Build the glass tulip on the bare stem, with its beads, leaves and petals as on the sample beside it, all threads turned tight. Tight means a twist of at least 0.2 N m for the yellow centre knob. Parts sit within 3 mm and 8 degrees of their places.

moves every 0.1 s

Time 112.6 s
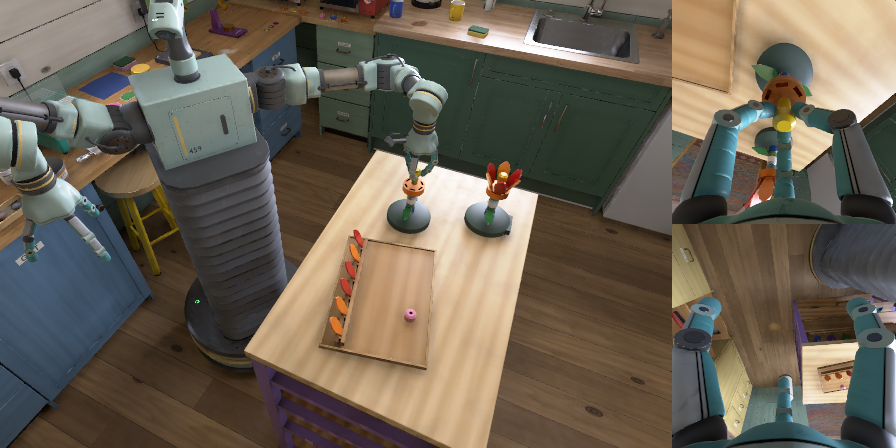C547 R366662392500600500587500549142t500418647i571541647m429541647e305601427 L556700491500600500449500586022t500519647i516491646m483491647e537656557

L498498500500574500500
L499498500500578500500m516509492
L499498499500579500500
L499498499500579500500
Re502500498 L498498499500579500500e500493499
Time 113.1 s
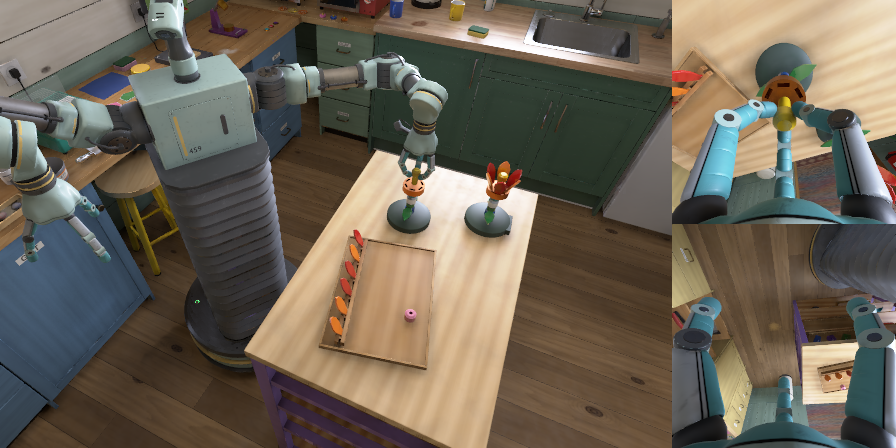C547 R366662392500600500587500549142t500418647i571541647m429541647e305601427 L556700491500600500543500590022t500519647i516491646m483491647e537655557

L498498499500580500500
L498498499500580500500
L498498499500580500500
L498498499500580500500
L498498499500580500500
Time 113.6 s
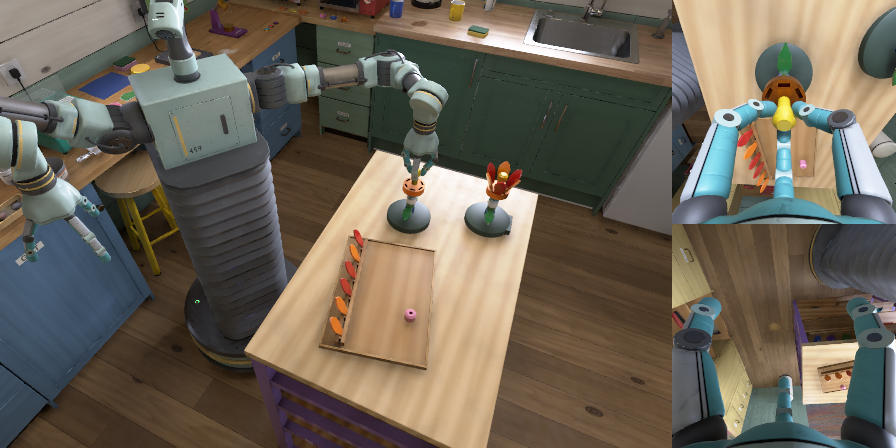C547 R366662392500600500587500549142t500418647i571541647m429541647e305602427 L556700491500600500600500509022t500519647i517491646m484490647e537653557

L498498499500580500500
L497498499500579500500
L497498500500579500500m513511492
L497498500500579500500
L497498500500580500500
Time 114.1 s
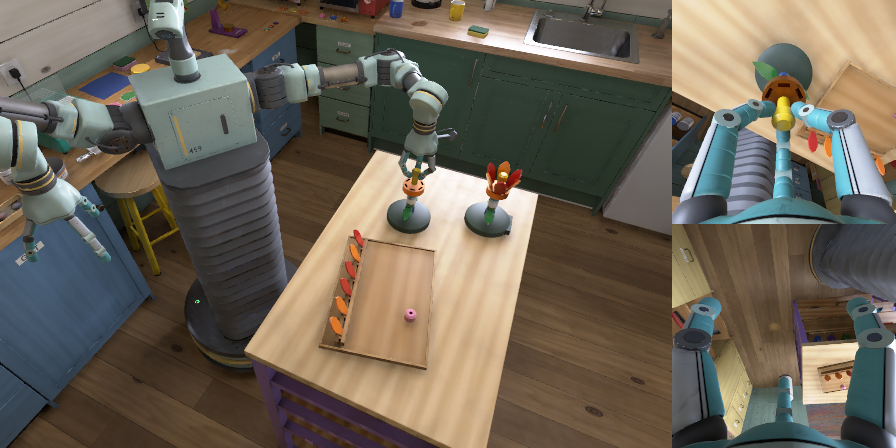C547 R366662392500600500587500549142t500418647i571541647m429541647e305602427 L556700491501600500559500420022t500518647i517491646m484490647e537652558

L497498500500580500500
L497498500500580500500
L497498500500580500500
L497498500500579500500
L498498500501579500500e500494497
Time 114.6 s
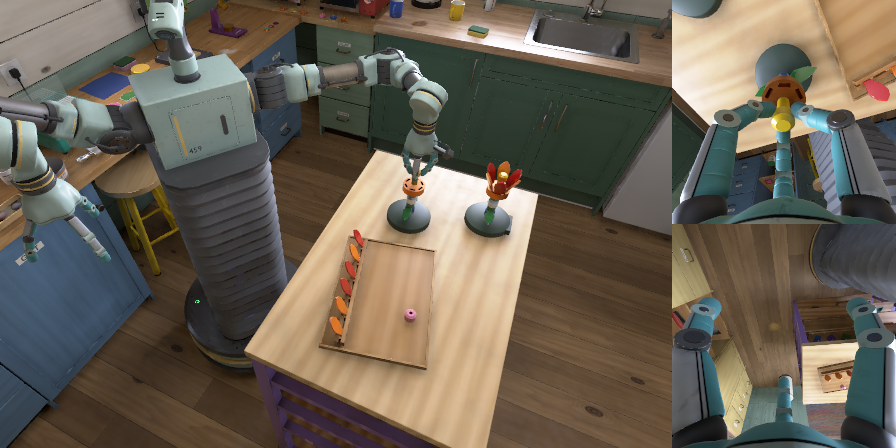C547 R366662392500600500587500549142t500418647i571541647m429541647e305602427 L556700491501600500461500408022t500518647i516490646m484490647e537652558

L498498500501579500500
L498498500500579500500
L498498500500579500500
L498497500500579500500
L498497500500575500500t500491496i491506495m511509494
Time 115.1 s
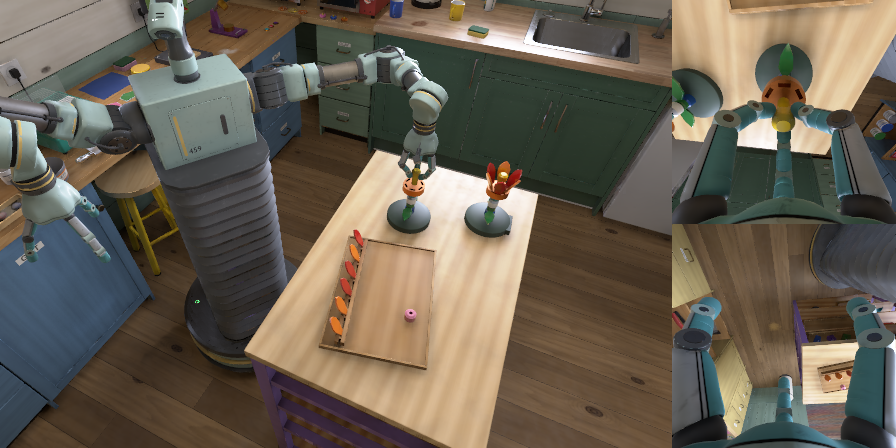C547 R366662392500600500587500549142t500418647i571541647m429541647e305602427 L556700491500600500401500486022t500517647i516490646m483490647e537650558

L498497500500556500500t500497499i497502499m504503499
L499498500500534500500t500501500i501500500m500499500
Lt500502500i502499500m499498500
Lt500503500i504498500m498498500
L499498501t500504499i504498500m498498499
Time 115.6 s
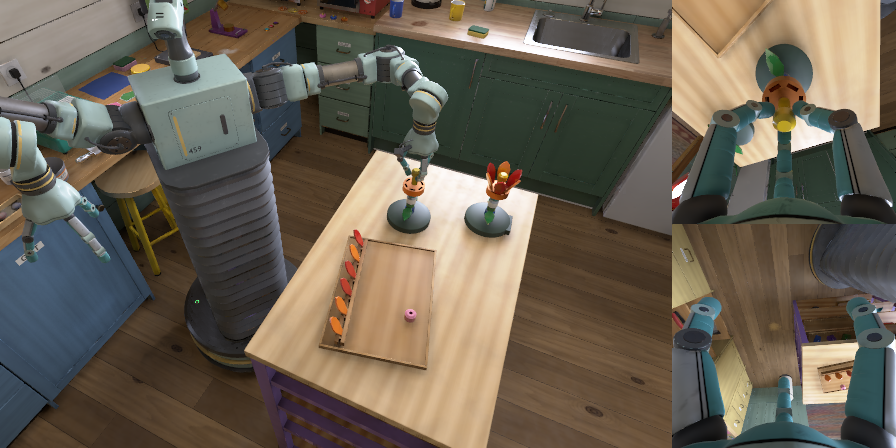C547 R366662392500600500587500549142t500418647i571541647m429541647e305602427 L556700490500600500406500535027t500520647i517489646m480489648e537650558

Lt500505499i504499500m497498499
Lm498499499
Lm499499499
hold
L499499501500496499500m501500500
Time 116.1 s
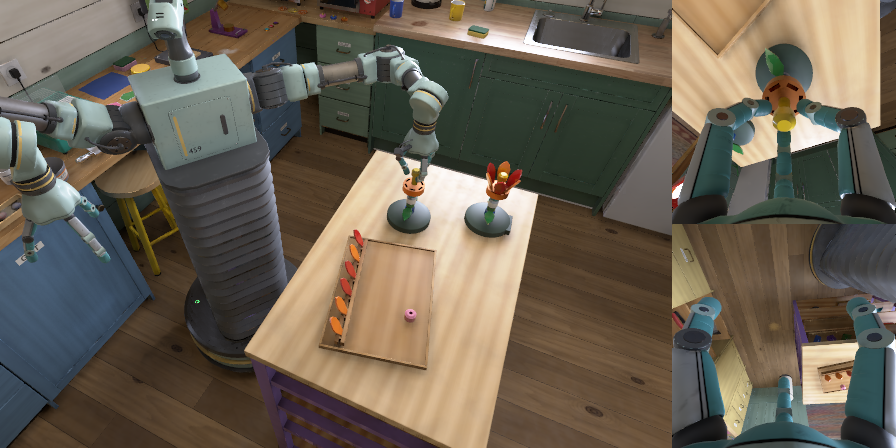C547 R366662392500600500587500549142t500418647i571541647m429541647e305602427 L556700490500600500406500535034t500525646i521488646m478487646e537650558

L499499500500477499500
L499499500500455500500
L499498501499436500500
L499498501499427500500
L499499501499423500500e500500499
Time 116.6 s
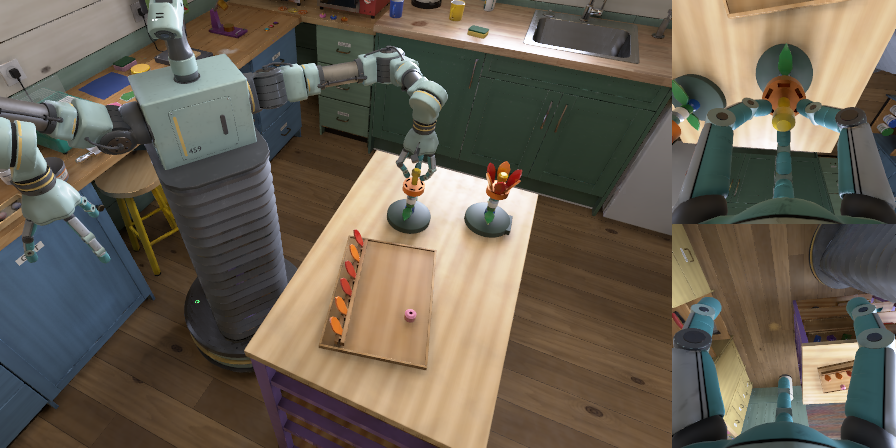C547 R366662391500600500587500549142t500418647i571541647m429541647e305602427 L556700490501600500402501482034t500525646i521488646m479487647e537650558

L498499501500422500500
L499498501500422500500
L499498501500422500500
L499498500499422500500
L499499500499422500500
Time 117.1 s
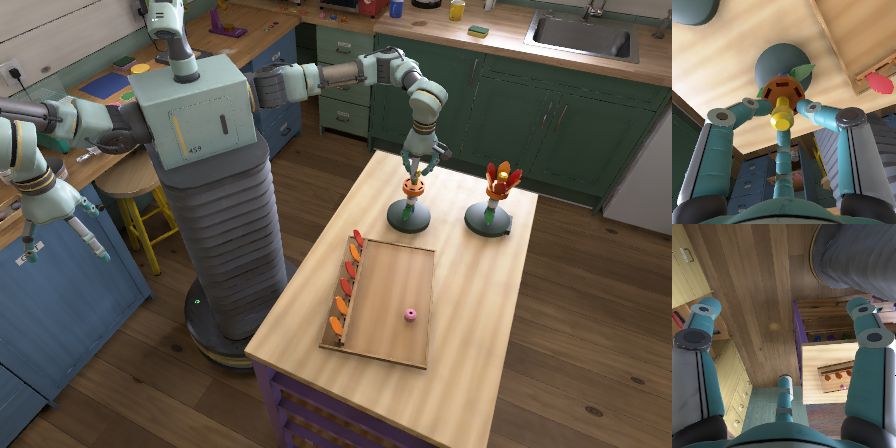C547 R366662391500600500587500549142t500418647i571541647m429541647e305602427 L556700490500600500474500403034t500525646i521488646m479487647e537651558

L499499501499421500500
L499499501500421500500
L499498501500421500500
L498499501500421500500
L498498500500422500500
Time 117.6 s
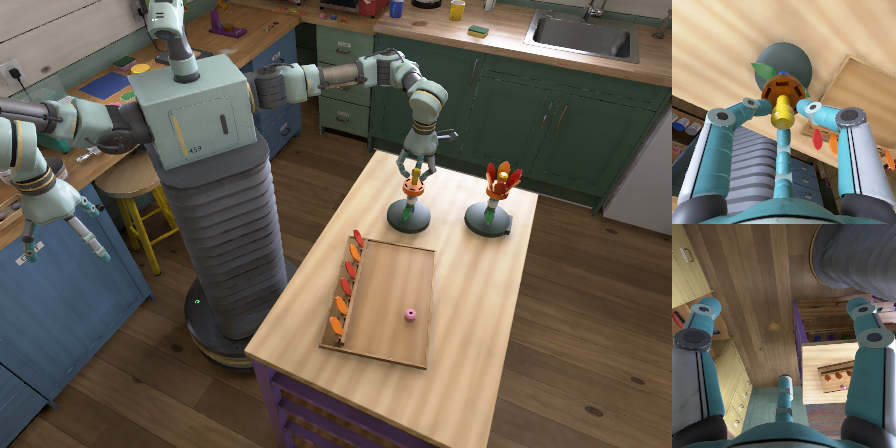C547 R366662392500600500587500549142t500418647i571541647m429541647e305602427 L556700490500600500570500428034t500525646i521488646m479487647e537652558

L498499501500422500500
L499498501499422500500e500501498
L499498501499421500500
L499499501499421500500
L499499500500421500500
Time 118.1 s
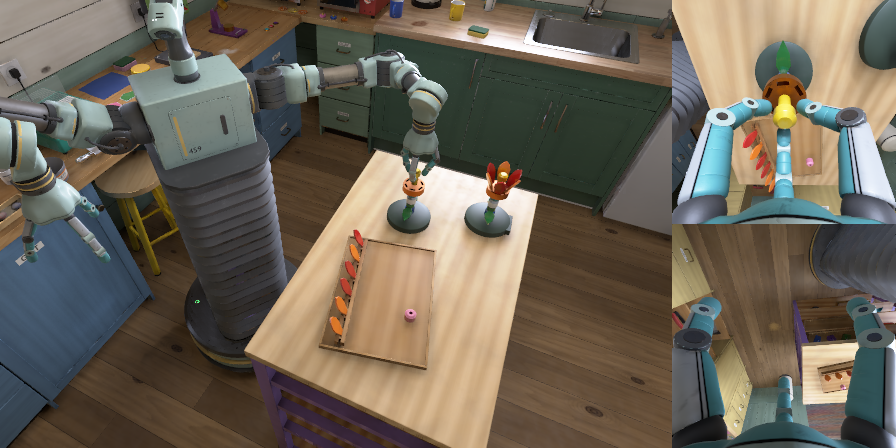C547 R366662392500600500587500549142t500418647i571541647m429541647e305602427 L556700491500600500597500522034t500525646i521488646m479487647e537653558

L499499500500422500500
L499498500500422500500
L499498501500422500500
L499499501499421500500
L499499501499421500500
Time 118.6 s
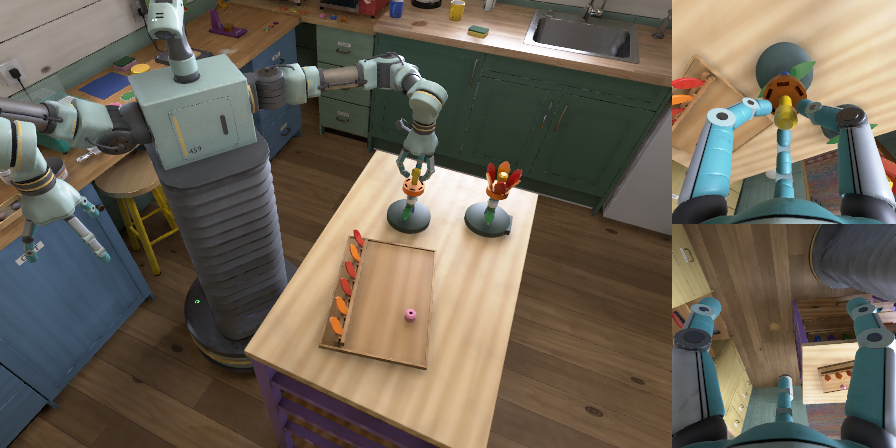C547 R366662391500600500587500549142t500418647i571541647m429541647e305602427 L556700490501600500531500595034t500525646i521488646m479487647e537655557

L499499501499421500500e500502498
L499499501500421500500
L499498500500425500500
L499499500500444500500
hold
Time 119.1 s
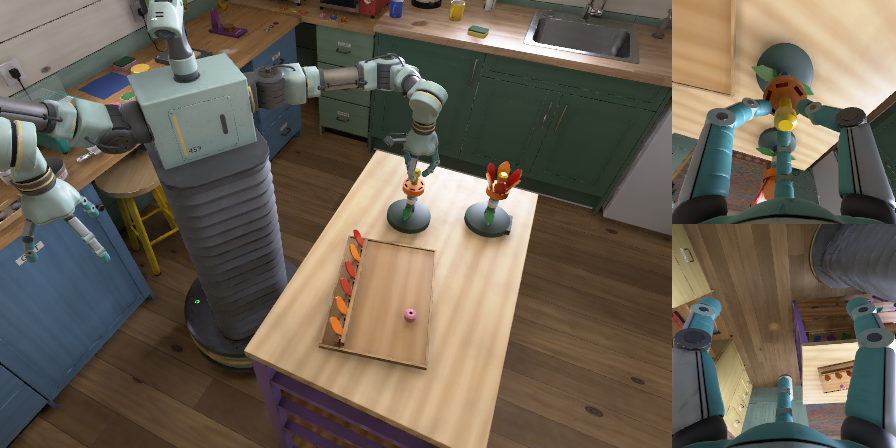C547 R366662391500600500587500549142t500418647i571541647m429541647e305601427 L556700490501600500442500582034t500525646i521488646m479487647e537656557

hold
Lt500496500i497502500m503502500
Lt500495500m504503500
Li497502500m504503500
Lt500495500i497502500m504503500
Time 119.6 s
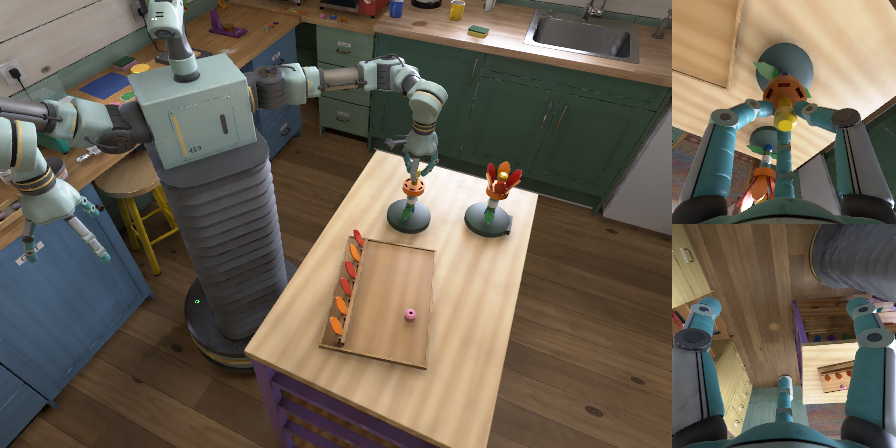C547 R366662392500600500587500549142t500418647i571541647m429541647e305601427 L556700490501600500436500577027t500521647i518489646m481489647e537656557

Lt500501500i497502500m501500500
Lt500501500i497502501
Li496502500m500500499
Lt500499500i499500500m502502499
Lt500494498i495503497m508505497
Lt500491497i491505495m512507495
hold
L498498501
Lt500493497
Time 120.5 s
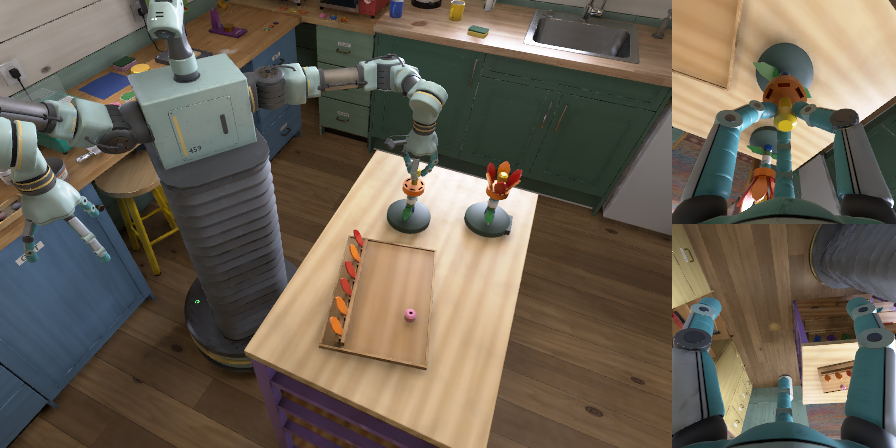C547 R366662392500600500587500549142t500418647i571541647m429541647e305601427 L556700490501600500437500577022t500520646i515491646m483490647e537656557

Li491505495
Lm511507495
Lt500492497m512507494
hold
Li490506495
Lm513507494
Lt500492496
L498497501m513508493
Lt500491496i489506494
Lm514508493
hold
Li488507494
hold
Lm515509492
L498498501500512500500
L498498501500534500500
L498497501500555500500
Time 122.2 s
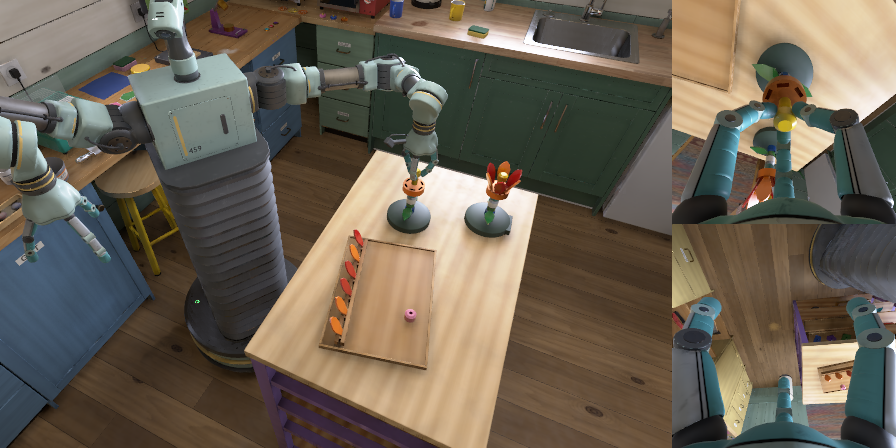C547 R366662392500600500587500549142t500418647i571541647m429541647e305601427 L556700490501600500445500583022t500519646i515491646m483490647e537656557

L498497501500569500500
L498497501500575500500
L498497501500578500500
L499497500500579500500
L499497500500579500500
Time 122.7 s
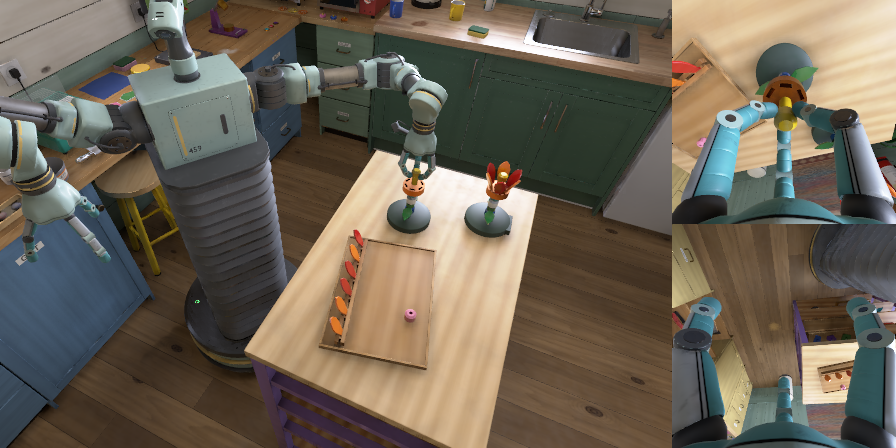C547 R366662392500600500587500549142t500418647i571541647m429541647e305601427 L555700491500600500535500594022t500520646i515491646m483490647e537655558

L499497500500579499500
L499497500500579499500
L499497500500579499500
Re503500499 L499497499500578499500e500493498
L498497499500578500500
